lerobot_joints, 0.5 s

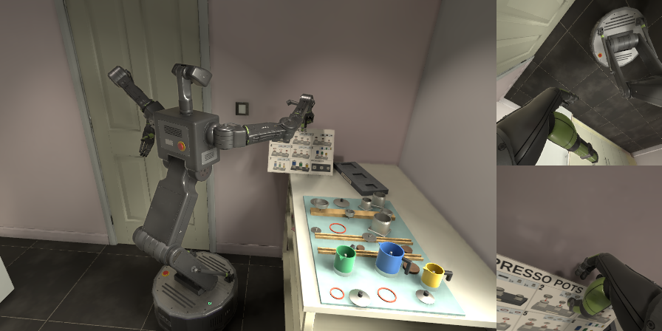R joints 89 34 -63 48 75 -71 -6, 691 -300 250, 1 1 -100, 96 29 1, 45, tips 14 17 124, 23 77 125, 6 76 125, -10 40 66, -22 39 60. L joints 17 134 -61 138 116 -71 31, 26 380 161, -88 -37 -30, -21 -25 94, 96, tips 15 12 123, 21 -106 124, 4 -106 125, -13 -107 122, -28 -104 102. Torso joints 455. Base. Camera -905 -1009 785, 74 52 -42, 58 -81 2
{"right_j1.pos": 89.1, "right_j2.pos": 33.7, "right_j3.pos": -63.3, "right_j4.pos": 47.7, "right_j5.pos": 75.2, "right_j6.pos": -71.2, "right_j7.pos": -5.9, "right_grip.pos": 47, "right_thumb_x.pos": 14.4, "right_thumb_y.pos": 17.0, "right_thumb_z.pos": 124.2, "right_index_x.pos": 23.3, "right_index_y.pos": 77.3, "right_index_z.pos": 125.3, "right_middle_x.pos": 6.5, "right_middle_y.pos": 76.4, "right_middle_z.pos": 125.0, "right_ring_x.pos": -10.2, "right_ring_y.pos": 40.2, "right_ring_z.pos": 65.8, "right_little_x.pos": -21.7, "right_little_y.pos": 38.9, "right_little_z.pos": 59.9, "left_j1.pos": 16.6, "left_j2.pos": 133.7, "left_j3.pos": -60.6, "left_j4.pos": 138.3, "left_j5.pos": 115.9, "left_j6.pos": -70.6, "left_j7.pos": 31.0, "left_grip.pos": 100, "left_thumb_x.pos": 15.0, "left_thumb_y.pos": 12.0, "left_thumb_z.pos": 123.1, "left_index_x.pos": 21.1, "left_index_y.pos": -105.7, "left_index_z.pos": 124.2, "left_middle_x.pos": 4.0, "left_middle_y.pos": -106.2, "left_middle_z.pos": 125.3, "left_ring_x.pos": -12.5, "left_ring_y.pos": -106.9, "left_ring_z.pos": 121.5, "left_little_x.pos": -28.1, "left_little_y.pos": -104.4, "left_little_z.pos": 102.2, "t1.pos": 454.8, "forward.pos": 0.0, "left.pos": 0.0, "turn_left.pos": 0.0}

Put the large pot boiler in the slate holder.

{"right_j1.pos": 94.2, "right_j2.pos": 32.0, "right_j3.pos": -64.1, "right_j4.pos": 44.1, "right_j5.pos": 76.4, "right_j6.pos": -74.5, "right_j7.pos": -7.1, "right_grip.pos": 47, "right_thumb_x.pos": 14.6, "right_thumb_y.pos": 16.7, "right_thumb_z.pos": 123.9, "right_index_x.pos": 23.3, "right_index_y.pos": 77.0, "right_index_z.pos": 124.9, "right_middle_x.pos": 6.6, "right_middle_y.pos": 77.3, "right_middle_z.pos": 125.3, "right_ring_x.pos": -10.3, "right_ring_y.pos": 40.2, "right_ring_z.pos": 65.9, "right_little_x.pos": -21.5, "right_little_y.pos": 38.7, "right_little_z.pos": 60.1, "left_j1.pos": 16.6, "left_j2.pos": 133.8, "left_j3.pos": -60.7, "left_j4.pos": 138.4, "left_j5.pos": 115.9, "left_j6.pos": -70.6, "left_j7.pos": 31.0, "left_grip.pos": 100, "left_thumb_x.pos": 15.0, "left_thumb_y.pos": 12.0, "left_thumb_z.pos": 123.1, "left_index_x.pos": 21.1, "left_index_y.pos": -105.7, "left_index_z.pos": 124.2, "left_middle_x.pos": 4.0, "left_middle_y.pos": -106.2, "left_middle_z.pos": 125.3, "left_ring_x.pos": -12.5, "left_ring_y.pos": -106.9, "left_ring_z.pos": 121.5, "left_little_x.pos": -28.1, "left_little_y.pos": -104.4, "left_little_z.pos": 102.2, "t1.pos": 454.9, "forward.pos": -0.1, "left.pos": -0.3, "turn_left.pos": 0.0}
